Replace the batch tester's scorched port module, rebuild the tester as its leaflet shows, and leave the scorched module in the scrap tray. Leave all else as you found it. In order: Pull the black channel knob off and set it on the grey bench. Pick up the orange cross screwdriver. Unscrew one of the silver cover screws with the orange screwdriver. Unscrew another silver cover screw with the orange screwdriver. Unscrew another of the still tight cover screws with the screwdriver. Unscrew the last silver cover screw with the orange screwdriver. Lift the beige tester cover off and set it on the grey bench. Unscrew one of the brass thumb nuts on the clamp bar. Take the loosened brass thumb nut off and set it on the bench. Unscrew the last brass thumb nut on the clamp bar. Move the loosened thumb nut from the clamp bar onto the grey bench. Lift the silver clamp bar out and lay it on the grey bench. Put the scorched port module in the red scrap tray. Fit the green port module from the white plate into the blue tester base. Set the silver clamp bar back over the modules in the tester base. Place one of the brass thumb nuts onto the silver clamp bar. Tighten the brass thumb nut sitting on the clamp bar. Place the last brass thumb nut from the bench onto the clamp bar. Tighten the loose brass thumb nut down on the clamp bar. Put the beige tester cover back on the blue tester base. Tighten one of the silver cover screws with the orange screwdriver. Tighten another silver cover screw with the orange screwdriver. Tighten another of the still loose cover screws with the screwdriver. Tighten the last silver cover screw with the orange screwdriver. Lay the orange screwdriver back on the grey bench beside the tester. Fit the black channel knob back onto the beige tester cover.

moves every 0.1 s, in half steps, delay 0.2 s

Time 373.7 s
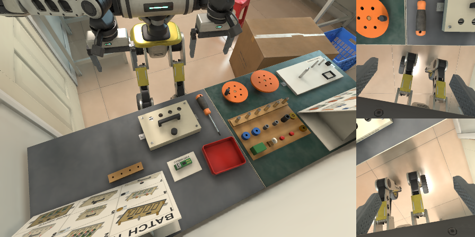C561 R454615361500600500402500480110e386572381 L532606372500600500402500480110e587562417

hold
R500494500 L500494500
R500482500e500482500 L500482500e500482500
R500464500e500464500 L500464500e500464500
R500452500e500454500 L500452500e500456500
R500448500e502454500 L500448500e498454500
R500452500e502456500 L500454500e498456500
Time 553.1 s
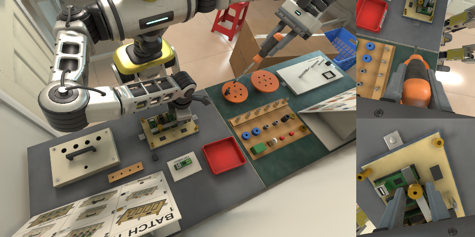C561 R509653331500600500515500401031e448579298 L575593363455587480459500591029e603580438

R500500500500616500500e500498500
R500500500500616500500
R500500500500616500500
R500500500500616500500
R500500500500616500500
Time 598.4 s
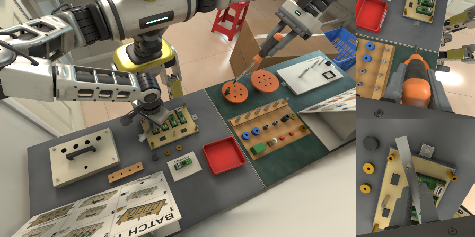C561 R483645319500600500413501549013e424557302 L575593363455587480459500591029e603580438

R414506460500404502500
R432526467500424502500
R453554477500446502500
R475566486500470502500e482542503
R490562495498488500500
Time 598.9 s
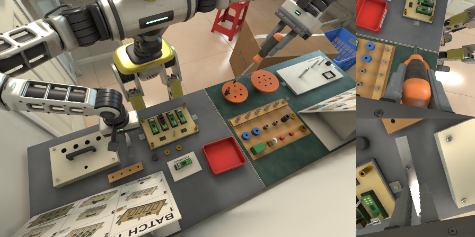C561 R462649309500600501405501468013e393572308 L575593364455587480459500591029e603580438

R498546500
R502528500500500500517
R500514500
hold
R500500500
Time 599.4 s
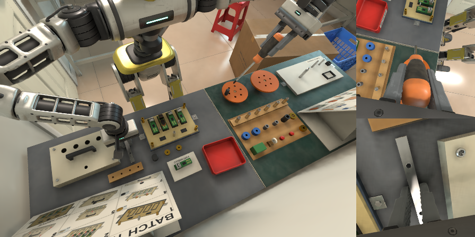C561 R459662308500600500409500459029e393579308 L575593363455587480459500591029e603580438

hold
hold
R500474500
R500448500
R506428502500504500500
R512422507500514500500
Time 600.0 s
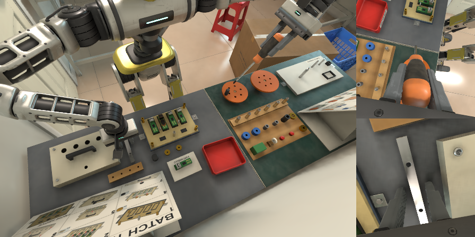C561 R459658308500600500409500459030e392579308 L575593363455587480459500591029e603580438

R519444513500550500500e512472497
R527476518500586500500
R535494520500604500500
R538500525500606500500
R540500527500606500500e550486477
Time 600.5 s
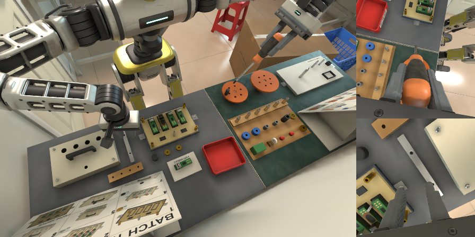C561 R464645311500600500400500504030e393573308 L575593363455587480459500591029e603580438

R540500525500606500500e551484479
R539500523500608500500e549490481
R538500525500608500500e549490483
R540500525500608498500e549492485
R540500525500606498500e549494487
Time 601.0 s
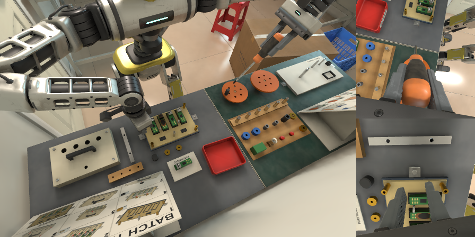C561 R475645318500600500450500586030e407570302 L575593363455587480459500591029e603580438

R538500525500606500500e553490489
R538500525500606500500e557490494
R540500525500608500500e553494493
R538500525500606500500e552494495
R535500522500596500500e550492499
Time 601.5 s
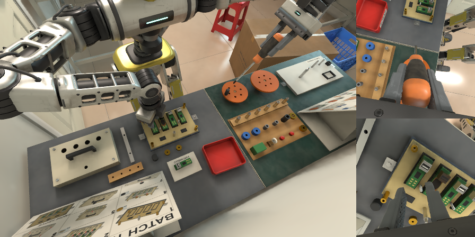C561 R486645325500600500545500589030e421567299 L575593363455587480459500591029e603580438

R529500518500580500500
R517500511500548498500
hold
R500500500500502500500
hold
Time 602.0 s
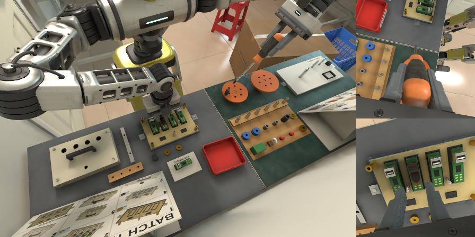C561 R493645329500600500591500541030e432566298 L575593363455587480459500591029e603580438

R500502500
R498516504
R497532508
R497544508
R498548506
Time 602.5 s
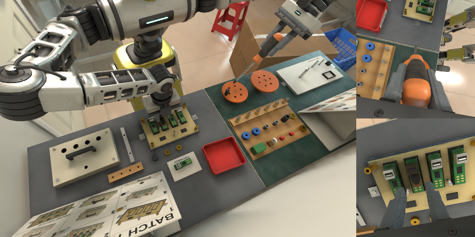C561 R493647330500600500591500541030e433567298 L575593363455587480459500591029e603580438

R498540504
R498528502
R500514500
hold
hold
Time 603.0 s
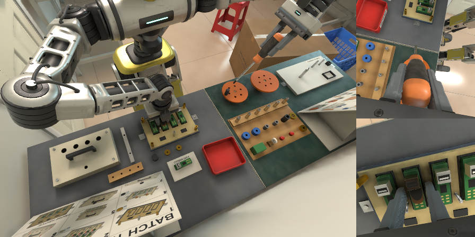C561 R493657331500600500591500541030e436573297 L575593363455587480459500591029e603580438

R500500500500500500470
hold
hold
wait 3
R500484500
R500466500
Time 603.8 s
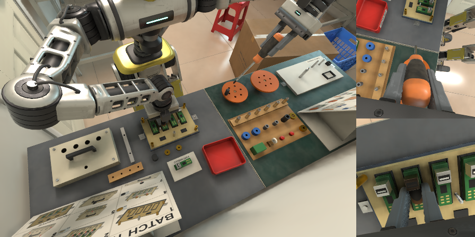C561 R493657331500600500591500541019e436573297 L575593363455587480459500591029e603580438

R502440500e489460507
R508426495500494500500
R538444478500460500500
R565474462500422500500
R583494453500402500500
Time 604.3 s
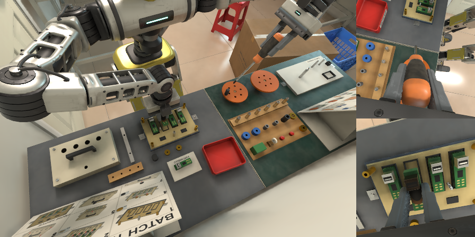C561 R493646330500600500591500542019e433566298 L575593363455587480459500591029e603580438

R590502450500396500500
R592504446500394500500
R592506446500394498500
R590506448500394498500e571522517
R590506448498394498500
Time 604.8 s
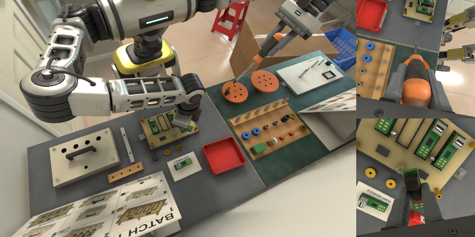C561 R515642318499600500526500596019e448570299 L575593363455587480459500591029e603580438

R590506448498396498500
R585506452500402498500
R571504459500416498500
R554504466498434498500
R533502480498462498500
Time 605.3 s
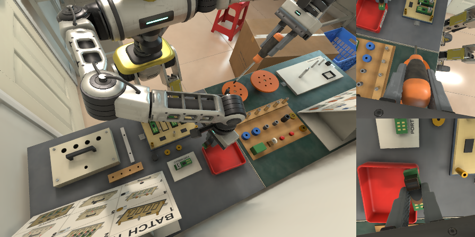C561 R539644304499600501436499577019e468578306 L575593363455587480459500591029e603580438

R513502493498486498500
hold
hold
R500524496
R500548494
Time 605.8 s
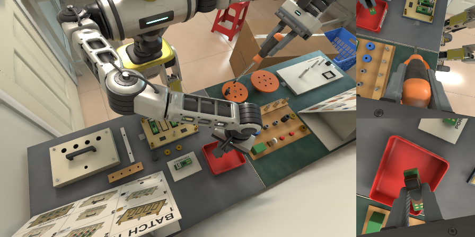C561 R547644300500600500415500553019e476581310 L575593363455587480459500591029e603580438

R500560496
R500556500
R500542500
R500526498500502500511
R500512500
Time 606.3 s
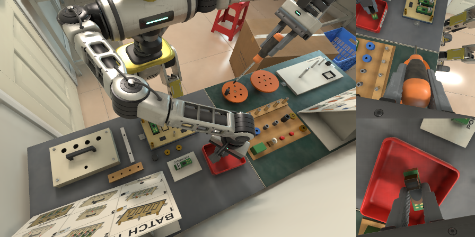C561 R547656299500600500415500553019e477587311 L575593363455587480459500591029e603580438

hold
hold
hold
hold
R500478500
R496456500500502500503
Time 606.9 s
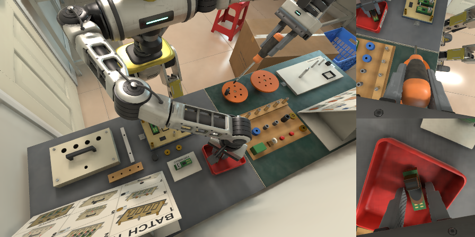C561 R547659299500600500415500553030e477589312 L575593363455587480459500591029e603580438

R476446492500512500500
R451448487500524500500
R429462479500534500500
R415480476500542502500
R411490476500546502500
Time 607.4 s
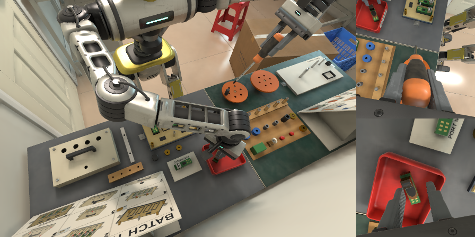C561 R540648297501600500423501563033e470583307 L575593363455587480459500591029e603580438

R413490476500546500500
R427492479502538500500e431482481
R445494484502528502500
R470496492500516502500
hold
